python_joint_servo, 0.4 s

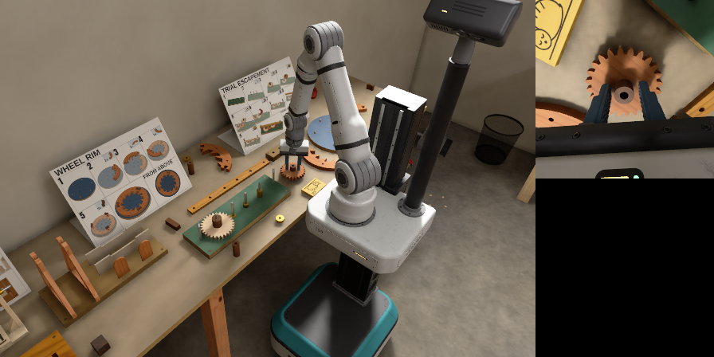R joints 111 31 136 1 14 30, -66 -339 19, 0 0 -100, 62 -79 0, 35. Torso joints 563. Base. Camera 964 420 1113, -56 -48 -67, -66 76 0
arm.servo_j([1.930, 0.537, 2.366, 0.022, 0.237, 0.523])
arm.gripper.move(0.035)
torso.move(0.563)
base.move(0.000, 0.000, 0.000)

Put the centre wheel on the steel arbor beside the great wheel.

arm.servo_j([1.930, 0.546, 2.365, 0.024, 0.227, 0.522])
arm.gripper.move(0.000)
